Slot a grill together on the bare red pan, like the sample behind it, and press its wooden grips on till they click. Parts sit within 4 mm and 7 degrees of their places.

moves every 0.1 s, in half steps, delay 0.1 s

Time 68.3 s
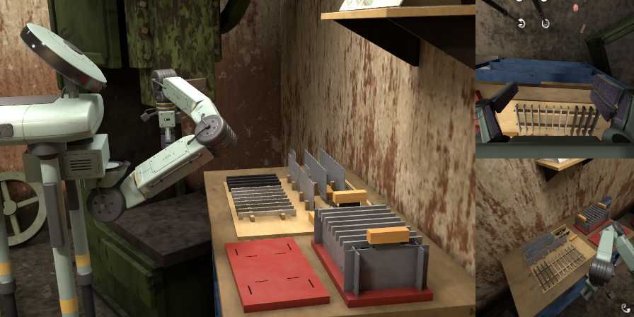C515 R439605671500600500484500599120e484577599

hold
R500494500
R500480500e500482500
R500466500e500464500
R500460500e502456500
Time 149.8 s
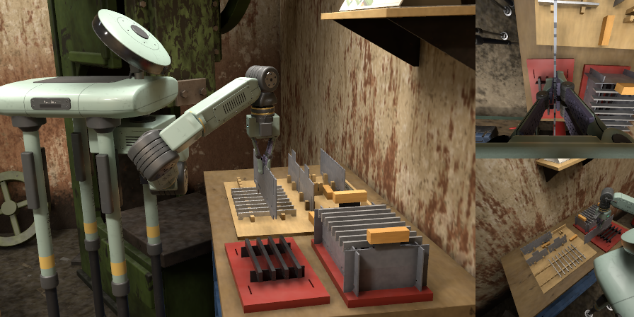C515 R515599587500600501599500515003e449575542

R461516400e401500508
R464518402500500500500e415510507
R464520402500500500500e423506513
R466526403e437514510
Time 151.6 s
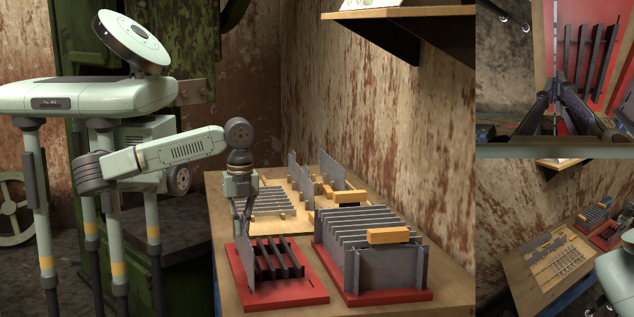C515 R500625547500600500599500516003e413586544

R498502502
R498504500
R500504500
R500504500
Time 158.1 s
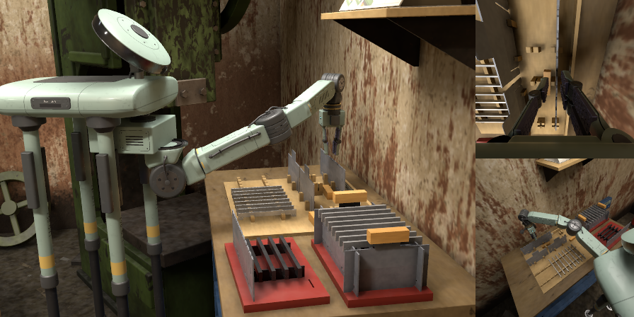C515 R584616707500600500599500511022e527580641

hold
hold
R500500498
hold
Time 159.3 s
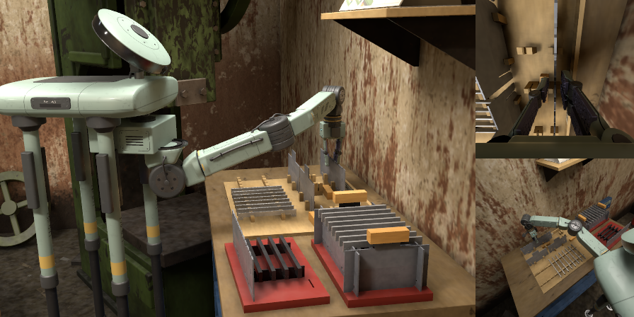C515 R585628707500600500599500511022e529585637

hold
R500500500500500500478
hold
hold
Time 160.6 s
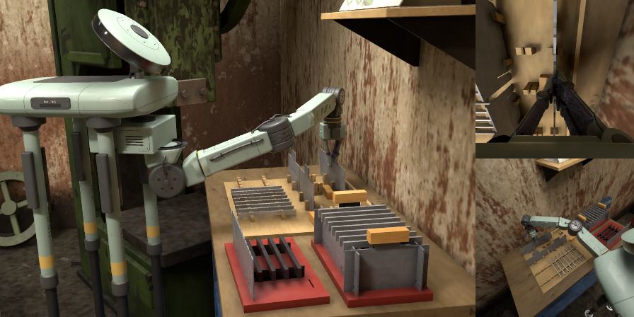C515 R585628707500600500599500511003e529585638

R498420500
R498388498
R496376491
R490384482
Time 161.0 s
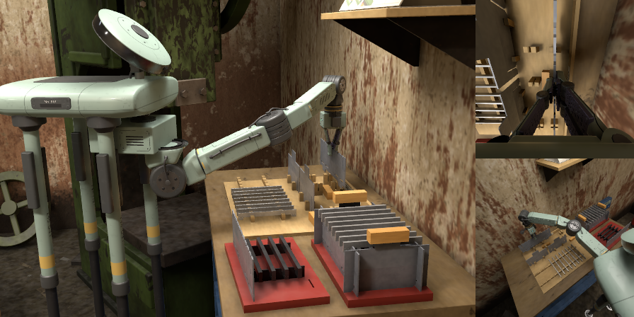C515 R585611706499600500599501511003e524577646

R483398461
R476406440
R467430417
R460454404500498500500
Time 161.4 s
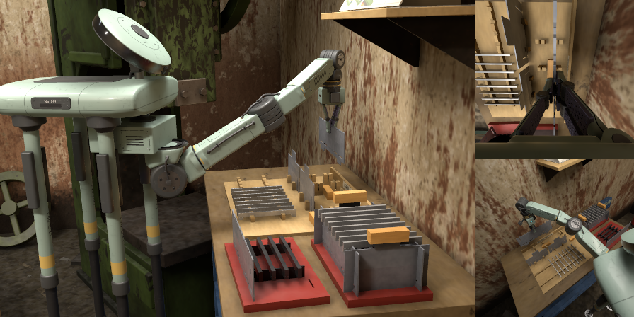C515 R582593699500600500599500511003e521569643

R459480399
R458494397
R456500395
R456500395
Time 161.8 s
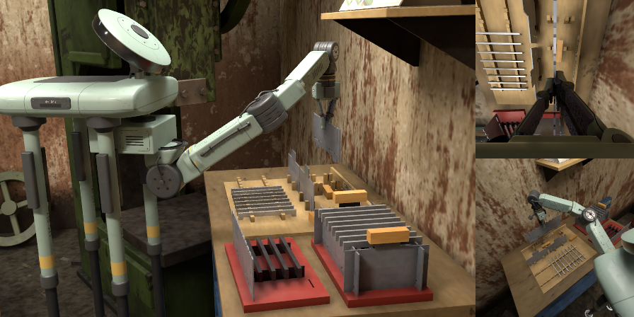C515 R573587678501600500599499512003e520564615

R458502395500498502500
R460502394
R459502392
R461502390
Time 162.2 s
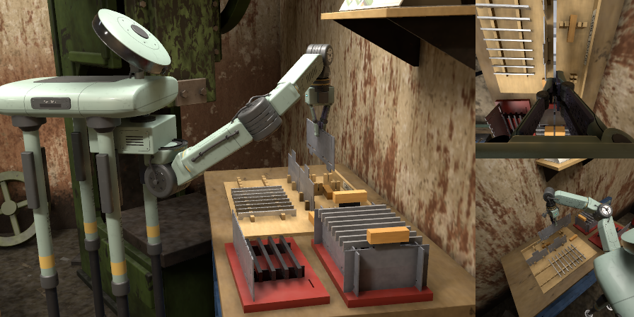C515 R564588656501600501599499513003e513565591

R463502391
R465504389
R467504391500498502500
R469502388
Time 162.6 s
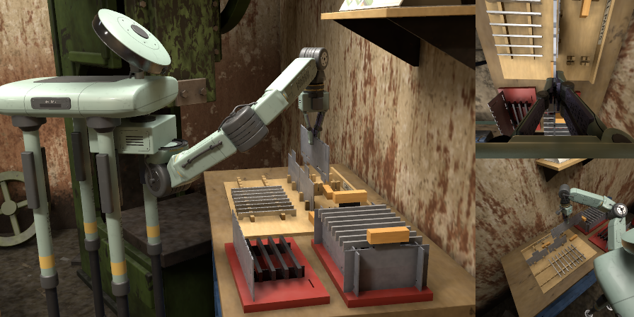C515 R555590630501600500599499513003e499569567

R472502392e441520437
R473502387e431514440
R473502387e427508447
R473500389498500500500e426504455
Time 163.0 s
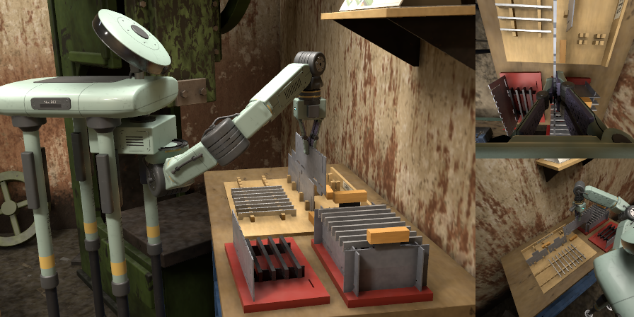C515 R550591610500600501599500514003e490572557

R476500391e426504461
R476502391500498500500e429502467
R475504389e430506471
R474508391e433504476
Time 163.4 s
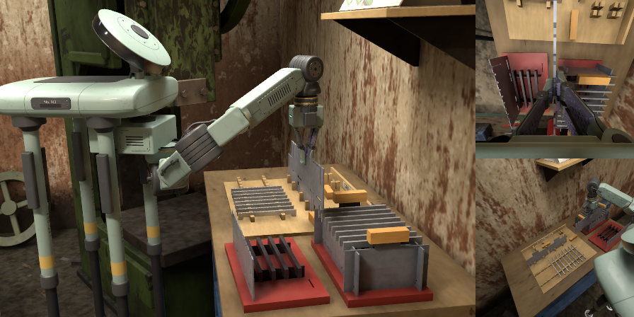C515 R544593583500600501599500516003e471574547

R477522399e431496483
R478538402498500500500e436506481
R483550422e454526479
R487558443e467534481
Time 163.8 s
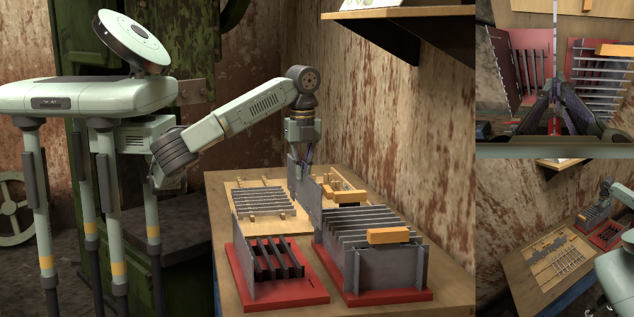C515 R540598564500600501599500516003e460575543

R492562463e465514489
R492566473e465510491
R495566485e477522489
R497568488e485532487
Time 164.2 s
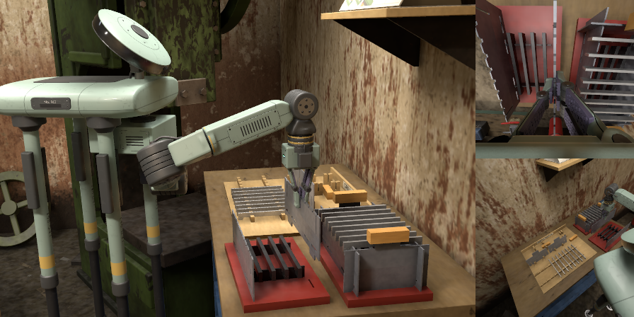C515 R538612554500600500599500516003e453580540

R499550494e492524492
R498532498e495514495
R498512502
R500500502
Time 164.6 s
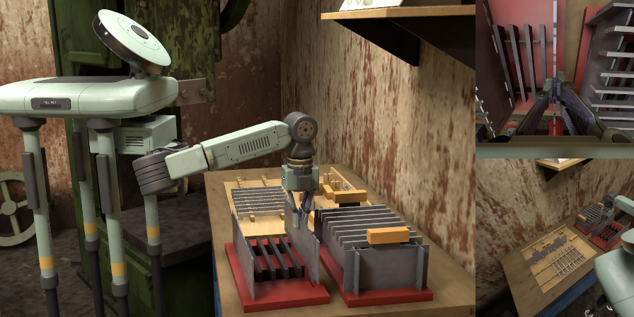C515 R537625553500600500599500516003e451585538

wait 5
R498494500
hold
hold
hold
R500496500
R500498500
R498502498
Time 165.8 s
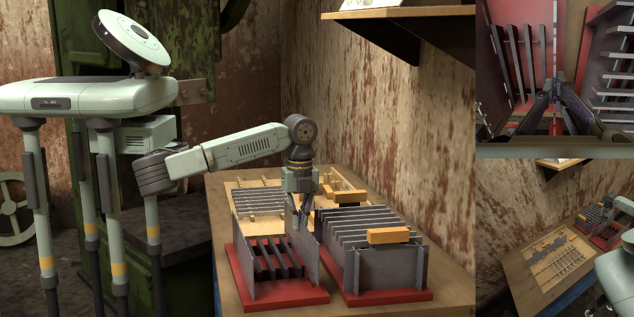C515 R537625553500600500599500516003e451586538

R498504500
R498504500
R500506500
R500506500
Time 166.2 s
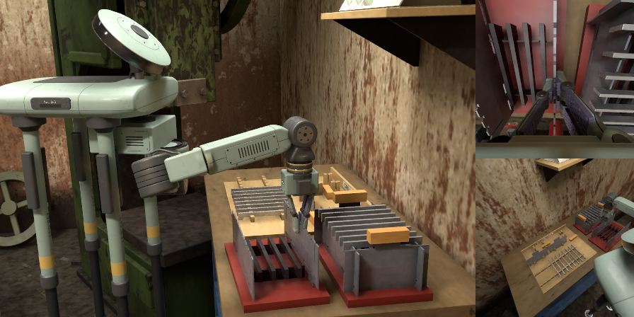C515 R537627553500600500599500516003e450586538

R500504500
R500504500
R498504500
R498504500
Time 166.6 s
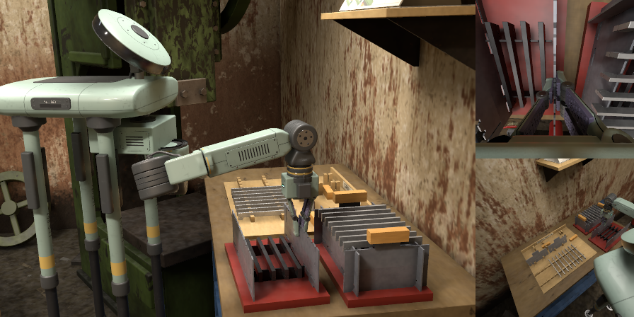C515 R537629553500600500599500516003e450587537

R500504500
R500502500
hold
hold
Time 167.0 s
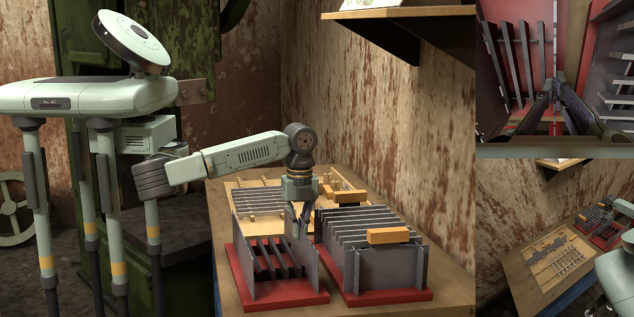C515 R537631553500600500599500516003e450588537

R500496500
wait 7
R500500500500500500510
hold
hold
hold
hold
hold
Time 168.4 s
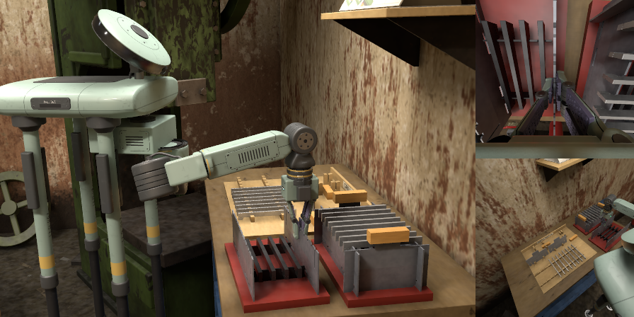C515 R537631553500600500599500516012e450588537

hold
hold
R500496500
R500484500
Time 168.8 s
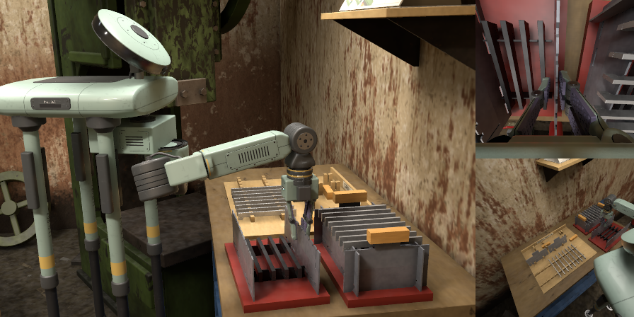C515 R537631553500600500599500516016e450588537

R498464502
R500436508
R503416522
R509424551
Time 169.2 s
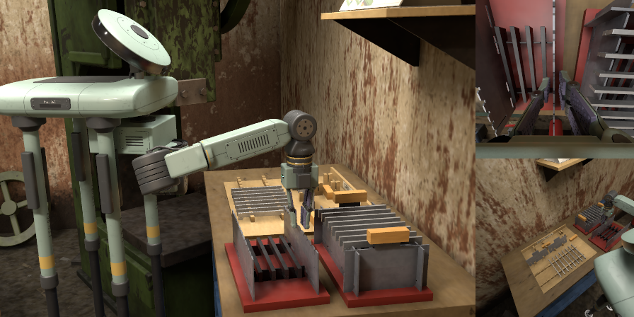C515 R537621554500600500599500516016e451584538

R514444579500502500506
R518468597
R517484603
R517494605
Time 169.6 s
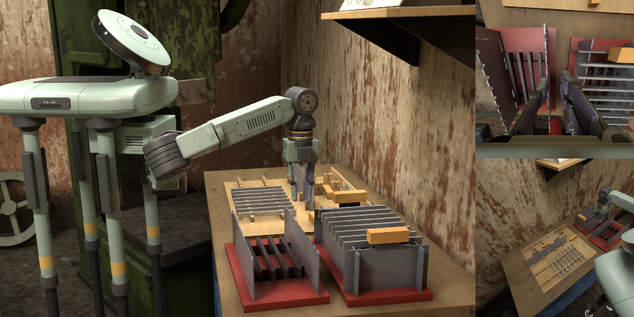C515 R540610571500600500599500515022e457576542

R518498607e546474524
R518502609502502500500e549474528
R518504607e563494523
R517504605e575508522
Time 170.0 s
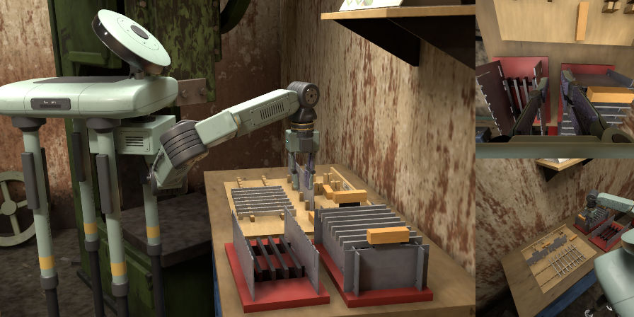C515 R544610596500600500599500514022e471571549

R520504606
R518502609500502500500e578504536
R517500605e581510539
R519502604502502500500
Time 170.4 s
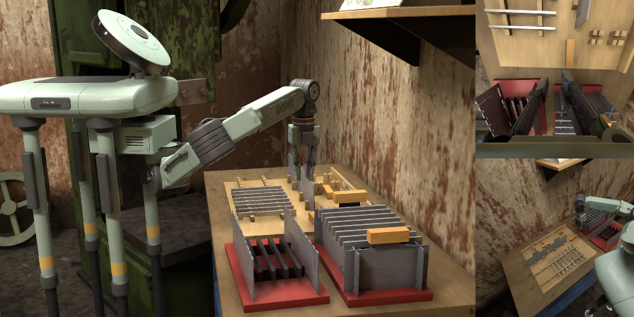C515 R547610616500600499599500513022e483571554

R518504607
R518502607e575506559
R517502605e576512563
R519504604500502500500e565502570
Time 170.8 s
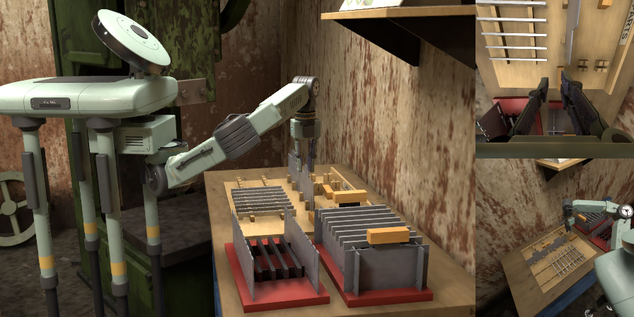C515 R551611639500600500599500512022e499571565

R517504605
R515502595e551500571
R515502585e551520562
R511504557e536520543
